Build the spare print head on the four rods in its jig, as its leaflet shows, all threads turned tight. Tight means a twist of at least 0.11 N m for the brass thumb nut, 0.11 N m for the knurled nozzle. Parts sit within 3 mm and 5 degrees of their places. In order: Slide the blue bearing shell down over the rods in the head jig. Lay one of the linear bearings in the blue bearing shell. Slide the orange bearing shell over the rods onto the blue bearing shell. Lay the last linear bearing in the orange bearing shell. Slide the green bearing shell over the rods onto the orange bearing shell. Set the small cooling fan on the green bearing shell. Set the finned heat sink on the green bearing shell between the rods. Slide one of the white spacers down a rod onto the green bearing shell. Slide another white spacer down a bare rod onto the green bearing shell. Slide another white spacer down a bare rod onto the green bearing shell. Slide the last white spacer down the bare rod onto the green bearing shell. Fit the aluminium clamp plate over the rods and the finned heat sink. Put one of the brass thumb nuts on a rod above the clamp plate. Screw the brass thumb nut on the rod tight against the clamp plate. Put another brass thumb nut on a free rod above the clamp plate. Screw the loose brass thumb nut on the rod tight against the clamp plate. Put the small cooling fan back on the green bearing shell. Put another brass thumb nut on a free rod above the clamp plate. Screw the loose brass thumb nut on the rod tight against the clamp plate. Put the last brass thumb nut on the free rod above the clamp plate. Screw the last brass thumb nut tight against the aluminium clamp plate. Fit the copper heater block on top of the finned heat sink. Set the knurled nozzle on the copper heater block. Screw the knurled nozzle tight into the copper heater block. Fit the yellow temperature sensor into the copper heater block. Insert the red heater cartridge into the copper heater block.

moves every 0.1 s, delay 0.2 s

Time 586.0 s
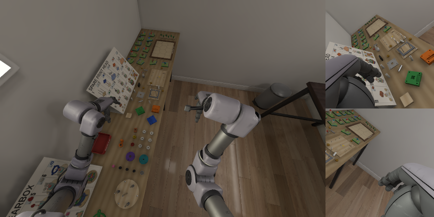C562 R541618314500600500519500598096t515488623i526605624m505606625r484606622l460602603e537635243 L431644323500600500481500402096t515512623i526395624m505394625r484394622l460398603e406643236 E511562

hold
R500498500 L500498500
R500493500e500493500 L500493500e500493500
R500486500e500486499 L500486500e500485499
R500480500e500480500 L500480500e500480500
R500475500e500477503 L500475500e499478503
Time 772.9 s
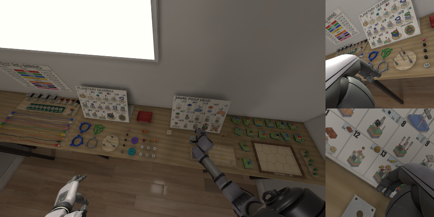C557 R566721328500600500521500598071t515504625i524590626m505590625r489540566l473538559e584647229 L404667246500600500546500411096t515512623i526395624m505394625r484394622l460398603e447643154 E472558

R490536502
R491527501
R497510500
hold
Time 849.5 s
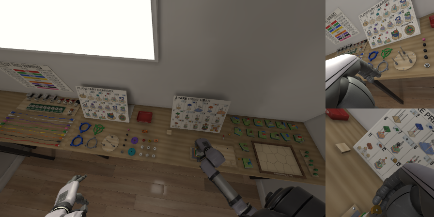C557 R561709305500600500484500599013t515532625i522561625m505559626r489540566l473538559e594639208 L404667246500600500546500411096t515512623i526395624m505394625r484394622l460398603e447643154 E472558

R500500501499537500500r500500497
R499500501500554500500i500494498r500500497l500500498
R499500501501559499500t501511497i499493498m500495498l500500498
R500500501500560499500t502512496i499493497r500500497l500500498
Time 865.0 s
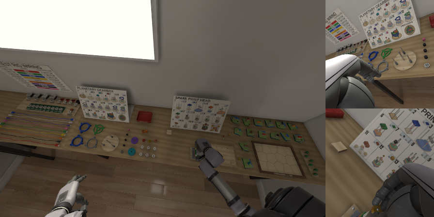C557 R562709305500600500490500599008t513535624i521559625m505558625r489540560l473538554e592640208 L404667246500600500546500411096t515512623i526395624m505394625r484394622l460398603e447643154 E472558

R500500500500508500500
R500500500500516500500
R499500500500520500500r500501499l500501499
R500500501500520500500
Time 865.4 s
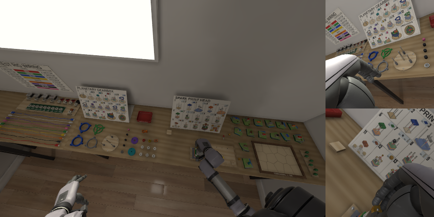C557 R562709305500600500491500600009t514535624i521559625m505558625r488542557l473539552e591640207 L404667246500600500546500411096t515512623i526395624m505394625r484394622l460398603e447643154 E472558

R500500501499520500500
R500500500499520499500t504527488m500486493
R500501500500521499500i499486494
R500501500500521500500t504528488i499485494
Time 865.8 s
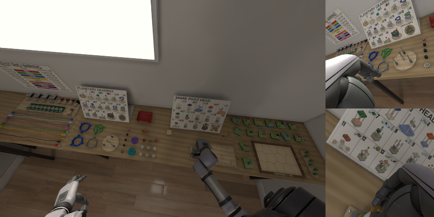C557 R561709306500600500524500597008t514535623i521557625m505559625r488543556l472540551e583643207 L404667246500600500546500411096t515512623i526395624m505394625r484394622l460398603e447643154 E472558

R500500500500520500500t505529487m500485493
R500500500500520500500
R500501500500520500500t506530486i499485494m500484492
R500501500500519500500t506531486
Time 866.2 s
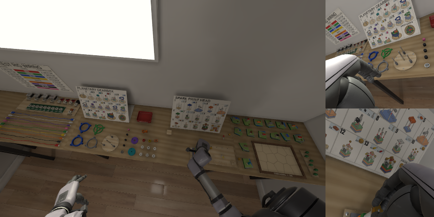C557 R561709306500600500552500585008t514535623i521557625m505559625r488543556l472540551e575645208 L404667246500600500546500411096t515512623i526395624m505394625r484394622l460398603e447643154 E472558

R500500499499515499500t506532485i499484493m500483491
R501500499499510499500
R501500500500507500500t507535482i499482492m500481490
R500501500500507500500
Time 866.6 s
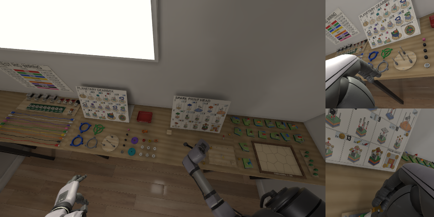C557 R561709306500600500573500569007t514536623i521557625m505559625r488543556l472540551e569647212 L404667246500600500546500411096t515512623i526395624m505394625r484394622l460398603e447643154 E472558

R500501499500507500500
R500501499500508500500
R501500499499513500500
R500500500499517500500
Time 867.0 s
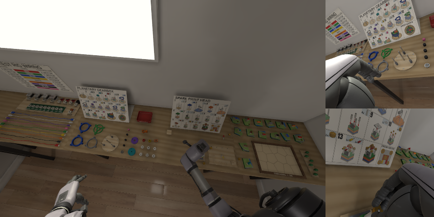C557 R561709306500600500580500561007t513536623i521556625m505559625r488543556l472540551e567647214 L404667246500600500546500411096t515512623i526395624m505394625r484394622l460398603e447643154 E472558

R500501500500520500500
R501501500500520500500
R501500500500521500500
R500500499500495500500
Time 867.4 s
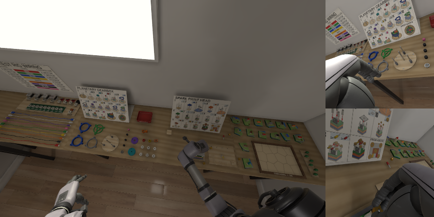C557 R561709306500600500591500541007t513536623i521556625m505559625r488543556l472540551e563649219 L404667246500600500546500411096t515512623i526395624m505394625r484394622l460398603e447643154 E472558

hold
hold
hold
hold
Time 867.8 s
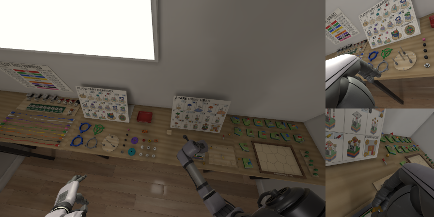C557 R561709306500600500593500537007t514535624i521556625m505559625r488543556l472540551e563649219 L404667246500600500546500411096t515512623i526395624m505394625r484394622l460398603e447643154 E472558

Rt505524490i499489496m500487494
Rt501506498i500497499m500497499
Rt500499500i500500499m500501500
Ri500500499
Ri500501500m500501500
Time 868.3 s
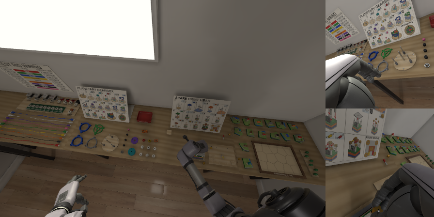C557 R561709306500600500593500537009t514534624i521557625m505560625r488543556l472540551e563649219 L404667246500600500546500411096t515512623i526395624m505394625r484394622l460398603e447643154 E472558

Rt500500499
Rt500497500i500503500m500503500
Rt501495500i501506500m500506500r500499504l500499503
Ri501507500r500498506l500499504
Rt501498501i500504501m500501500r500498507l500499505
Rr500499505l500499504
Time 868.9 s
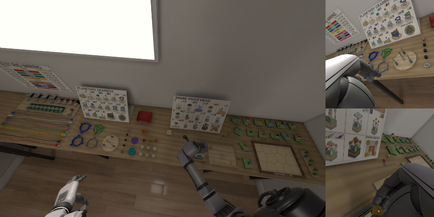C557 R561709306500600500593500537018t514530624i522562625m505564625r488542557l472540552e563649219 L404667246500600500546500411096t515512623i526395624m505394625r484394622l460398603e447643154 E472558

Ri500499500r500500504l500499504
hold
hold
R500498500500476500500
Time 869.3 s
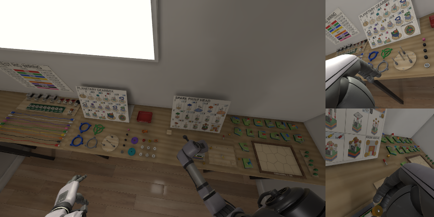C557 R561709306500600500593500537023t515528625i522566626m505565625r489540564l473538557e563649219 L404667246500600500546500411096t515512623i526395624m505394625r484394622l460398603e447643154 E472558

R500497500500452500500
R502497497500441500500
R501498499500442500500
R501500500501441500500
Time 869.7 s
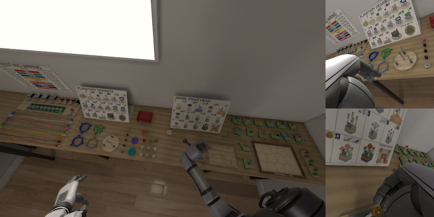C558 R561713303500600499573500568022t515528625i522565625m505565625r489540566l473538559e571651210 L405671239500600500548500413096t515512623i526395624m505394625r484394622l460398603e451648148 E472558

R501502499501445501500
R501501499501465501500
hold
R498500499500498501500
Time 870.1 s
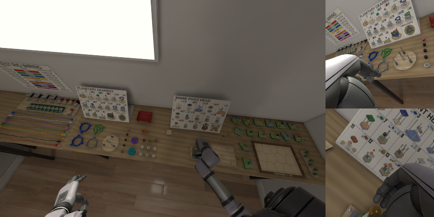C557 R562709306501600499509501600022t515528625i522565625m505565625r489540566l473538559e589641207 L404667246500600500546500411096t515512623i526395624m505394625r484394622l460398603e447643154 E472558

R500500500
hold
hold
hold
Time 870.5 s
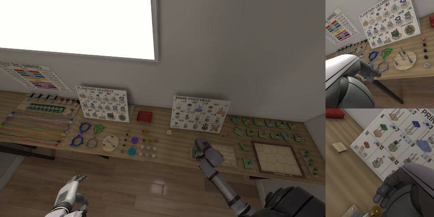C557 R562709306500600500489500599022t515528625i522565625m505565625r489540566l473538559e593640208 L404667246500600500546500411096t515512623i526395624m505394625r484394622l460398603e447643154 E472558

R500501500
hold
hold
hold
Rt500503500i500498500m500498500
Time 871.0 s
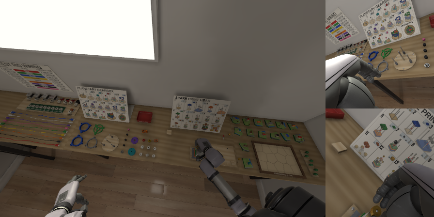C557 R562709306500600500489500599022t515528625i522565625m505565625r489540566l473538559e593640208 L404667246500600500546500411096t515512623i526395624m505394625r484394622l460398603e447643154 E472558

Rt500506500i500495500m500495500
Rt500506500m500495500
Rt500501500i500495500m500495500
Ri500495500m500495500
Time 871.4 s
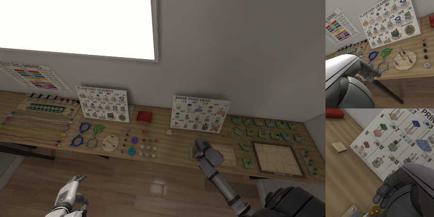C557 R562709306500600500489500599019t515530625i522564625m505564625r489540566l473538559e593640208 L404667246500600500546500411096t515512623i526395624m505394625r484394622l460398603e447643154 E472558

Rt500504499i500499500m500499500
Rt502520493i499493497m500494496r500500499l500500499
Rt504534486i499487494m500488493r500500497l500500497
Rt506539480i498481491m500483490
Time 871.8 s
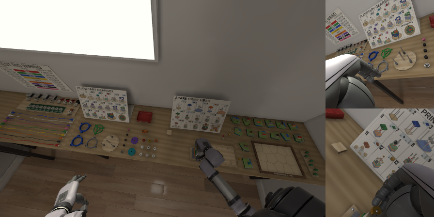C557 R562709306500600500489500599013t515531625i521559626m505558626r489540566l473538559e593640208 L404667246500600500546500411096t515512623i526395624m505394625r484394622l460398603e447643154 E472558

Rt506537481r500500497l500500498
Ri498479491r500500497l500500498
Rm500484492l500500498
Rr500500497l500500498
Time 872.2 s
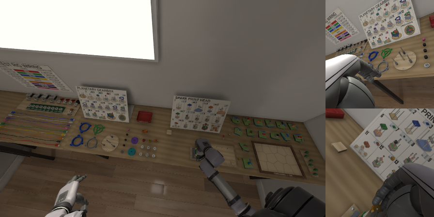C557 R562709306500600500489500599007t514536624i522560625m505557624r489540562l473538556e593640208 L404667246500600500546500411096t515512623i526395624m505394625r484394622l460398603e447643154 E472558

hold
Rr500501497l500501498
R500499500500501500500
R500499500500507500500
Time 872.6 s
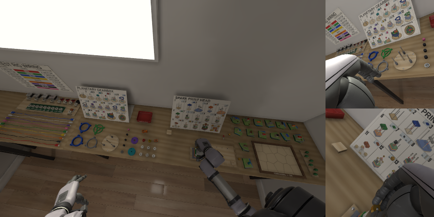C557 R562709306500600500489500599007t514536624i522560625m505557624r489541559l473538554e593640208 L404667246500600500546500411096t515512623i526395624m505394625r484394622l460398603e447643154 E472558

R500500500500513500500m500485492r500501499l500501499
R499500500500516500500
R499500500500516500500
R499500501500517500500
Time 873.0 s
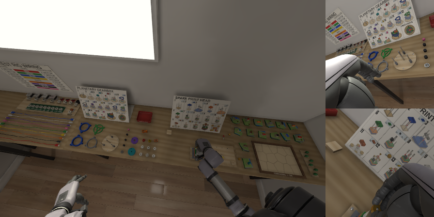C557 R562709306500600500499500600007t513536624i522560625m505557625r488542557l473539552e590640207 L404667246500600500546500411096t515512623i526395624m505394625r484394622l460398603e447643154 E472558

R500499501500517499500
R500500500500516500500
R500500500500514500500t511535482m500483491r500501499l500501499
R500499501500509500500
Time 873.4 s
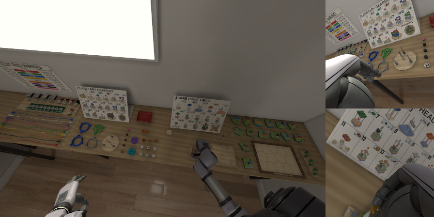C557 R562709306500600500523500597007t511536624i521559625m505558625r488542556l472540552e583642207 L404667246500600500546500411096t515512623i526395624m505394625r484394622l460398603e447643154 E472558

hold
R500500500
hold
R500500500499501500500
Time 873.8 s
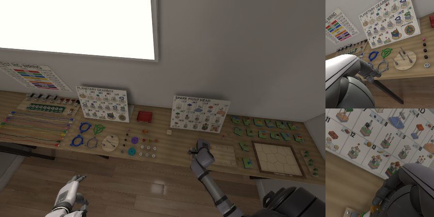C557 R562709306500600501536500593007t513536624i522559625m505558625r488543555l472540551e580643207 L404667246500600500546500411096t515512623i526395624m505394625r484394622l460398603e447643154 E472558

R500500500499505500500
R500500501500509500500
R499500501500511500500
R500500500500510499500
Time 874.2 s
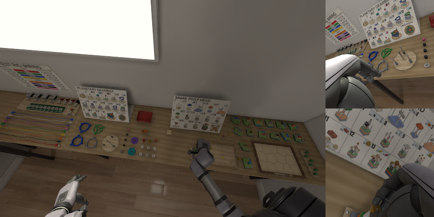C557 R562709306500600500539500592007t513536624i522559625m505557625r488543555l472540551e579644207 L404667246500600500546500411096t515512623i526395624m505394625r484394622l460398603e447643154 E472558

R500500500t510536481i498479490
R500500500500502500500
hold
hold
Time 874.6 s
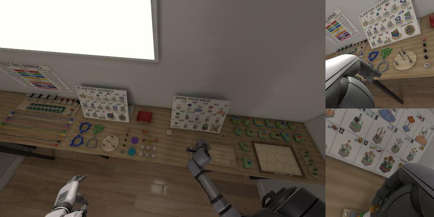C557 R562709306500600500550500587007t514536624i522559625m505557625r488543555l472540551e576645208 L404667246500600500546500411096t515512623i526395624m505394625r484394622l460398603e447643154 E472558

R499499501500505500500m500485492
R499499501500509500500
R499500501500510500500
R500500500500510500500
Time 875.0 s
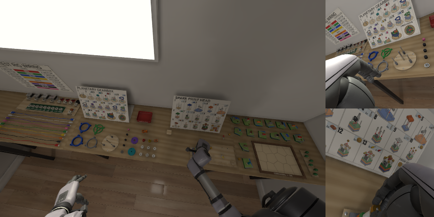C557 R562709306500600500552500585007t515536624i522559625m505557624r488543555l472540551e575645208 L404667246500600500546500411096t515512623i526395624m505394625r484394622l460398603e447643154 E472558

R500500500500507500500
hold
hold
R500500501500505500500
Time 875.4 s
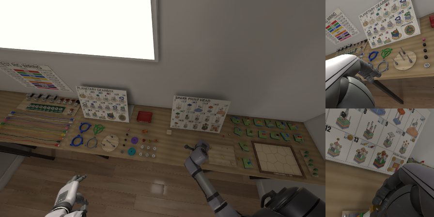C557 R561709306500600500563500578007t515536624i522560625m505556624r488543555l472540551e572646210 L404667246500600500546500411096t515512623i526395624m505394625r484394622l460398603e447643154 E472558

R500499501500510500500
R499499500500508500500
R500500500
hold
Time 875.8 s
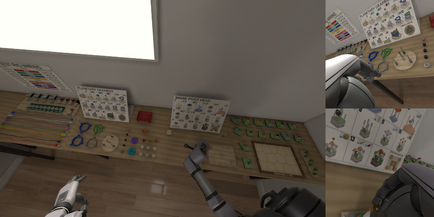C557 R562709306500600500568500573007t515536624i522560625m505556624r488543555l472540551e571646211 L404667246500600500546500411096t515512623i526395624m505394625r484394622l460398603e447643154 E472558

hold
R500500501500506500500
R500500501500510500500
R499499500500508500500i498477490m500487493
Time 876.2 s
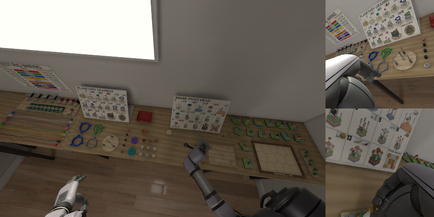C557 R562709306500600500570500571007t515536624i522560625m505556624r488543555l472540551e570646211 L404667246500600500546500411096t515512623i526395624m505394625r484394622l460398603e447643154 E472558

hold
hold
R500500501
hold
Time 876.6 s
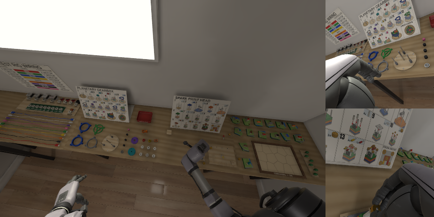C557 R562709306500600500577500564007t515536624i522560625m505556624r488543555l472540551e568647213 L404667246500600500546500411096t515512623i526395624m505394625r484394622l460398603e447643154 E472558

R500500501500505500500
R500500500500509500500
R499500500500507500500
R500500500
hold
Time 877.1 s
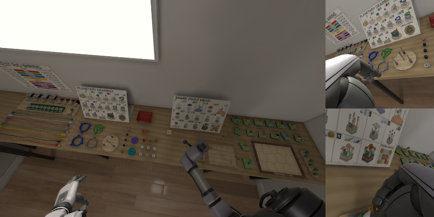C557 R562709306500600501581500559007t515536624i522560625m505557624r488543555l472540551e567647214 L404667246500600500546500411096t515512623i526395624m505394625r484394622l460398603e447643154 E472558

hold
R500500500500505500500
R500499500500508500500
R500499501499506500500
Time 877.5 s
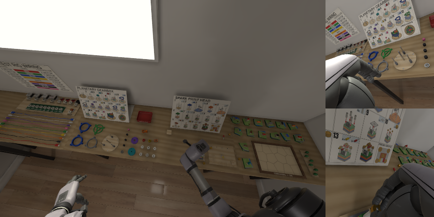C557 R562709306500600500582500558007t515536624i522560625m505557624r488543555l472540551e567647214 L404667246500600500546500411096t515512623i526395624m505394625r484394622l460398603e447643154 E472558

R500500501
hold
hold
R500500500500503500500
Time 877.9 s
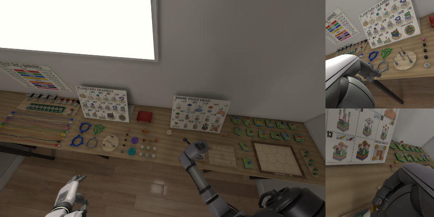C557 R562709306500600500586500551007t515536624i522560625m505557624r488543555l472540551e565648216 L404667246500600500546500411096t515512623i526395624m505394625r484394622l460398603e447643154 E472558

R500500500500506500500
hold
R500500500500502500500t507535482i498476489
hold
hold
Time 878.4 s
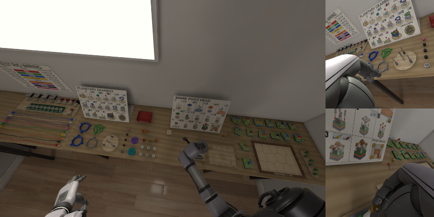C557 R562709306500600500588500547007t515536624i522560626m505556624r488543555l472540551e565648217 L404667246500600500546500411096t515512623i526395624m505394625r484394622l460398603e447643154 E472558

R500499501500508500500
R500499501500514500500
R500500501500511500500
hold
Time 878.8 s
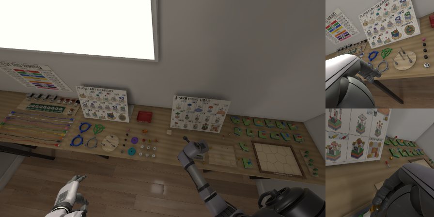C557 R561709306500600500592500540007t514536624i522559625m505557624r488543555l472540551e564648218 L404667246500600500546500411096t515512623i526395624m505394625r484394622l460398603e447643154 E472558

hold
R500500500500503500500
R500500500500506500500
Rt511535482
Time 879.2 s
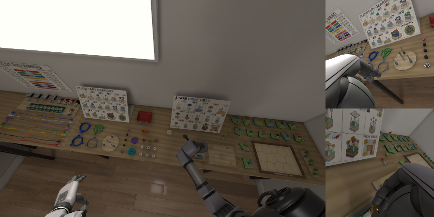C557 R562709306500600500594500534007t513536624i522559625m505557625r488543555l472540551e563649220 L404667246500600500546500411096t515512623i526395624m505394625r484394622l460398603e447643154 E472558

hold
hold
R500499501500506500500
R500499501500510500500t506536482i498476488m500489495
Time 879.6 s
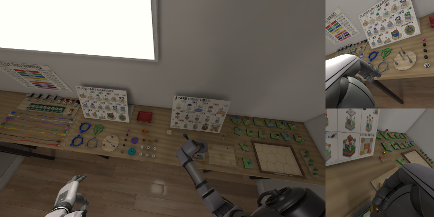C557 R561709306500600500596500530007t515536624i522559625m505556624r488543555l472540551e562649221 L404667246500600500546500411096t515512623i526395624m505394625r484394622l460398603e447643154 E472558

R500499501500508500500
hold
R500500500
hold
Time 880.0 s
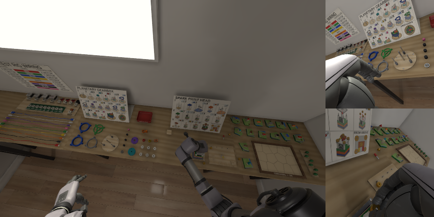C557 R562709306500600500598500520007t517536624i522560625m505555624r488543555l472540551e561649223 L404667246500600500546500411096t515512623i526395624m505394625r484394622l460398603e447643154 E472558

Rt504535482i498475488
R500500500500504500500
R500500500500509500500
R500500501500512500500
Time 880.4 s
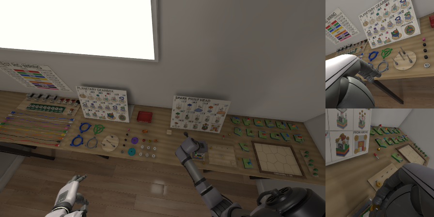C557 R562709306500600500598500519007t517536624i522560625m505555624r488543555l472540551e561649224 L404667246500600500546500411096t515512623i526395624m505394625r484394622l460398603e447643154 E472558

R500500501500513500500
R500500500500509500500
hold
hold
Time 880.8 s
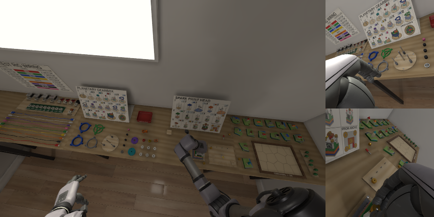C557 R561709306500600500600500503007t516536624i522560625m505556625r488543555l472540551e560650227 L404667246500600500546500411096t515512623i526395624m505394625r484394622l460398603e447643154 E472558

hold
Rt505530486i498479490m500490495
Rt502513496i499491497m500496498
Rt500499500i500501500m500501500
hold
Ri500501500
Rt500500499m500501500
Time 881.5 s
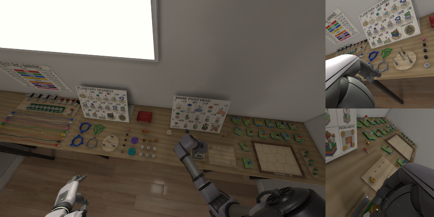C557 R562709306500600500600500501009t515534625i522561625m505557625r488543555l472540551e560650228 L404667246500600500546500411096t515512623i526395624m505394625r484394622l460398603e447643154 E472558

Rt500499500i500502500m500502500
Rt500495500i501506500m500507500r500499502l500499502
Rt500494500m500508500r500498506l501498505
Rt500496500i500502500m500507500r500497506l501497506
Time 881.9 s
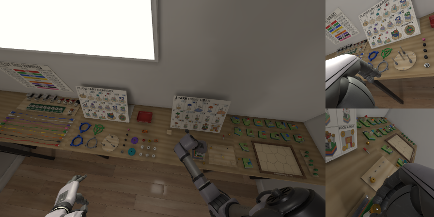C557 R562709306500600500600500501013t515533624i522563626m505559625r488543555l472540551e560650228 L404667246500600500546500411096t515512623i526395624m505394625r484394622l460398603e447643154 E472558

Rt500499500i500499500m500502500r500498506l500499505
Rt500501500i500498500m500499500r500499505l500500503
Rl500500502
hold
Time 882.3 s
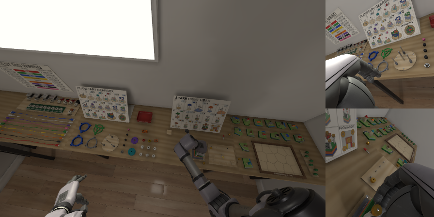C557 R562709306500600500600500501024t515528624i522567626m505567625r489540562l473538557e560650228 L404667246500600500546500411096t515512623i526395624m505394625r484394622l460398603e447643154 E472558

Rr500500501l500500501
R500500500500499500500
R500499500500482500500
R500497500500460500500
R500498498500447500500
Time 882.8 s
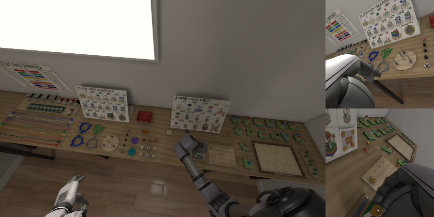C557 R562709306500600500600500502022t515528624i522565626m505565625r489540566l473538559e560650228 L404667246500600500546500411096t515512623i526395624m505394625r484394622l460398603e447643154 E472558

R500499499500445500500
R500499499500444500500
R500499499501444501500
R500500499501445501500
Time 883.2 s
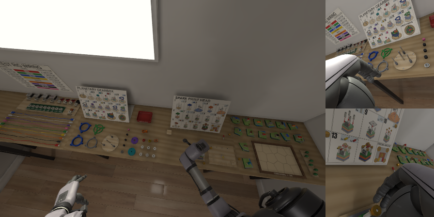C557 R561709306500600499577501564022t515528624i522565626m505565625r489540566l473538559e568647213 L404667246500600500546500411096t515512623i526395624m505394625r484394622l460398603e447643154 E472558

R501502499501445501500
R501501500501462501500
R501499500501485501500
R499500500
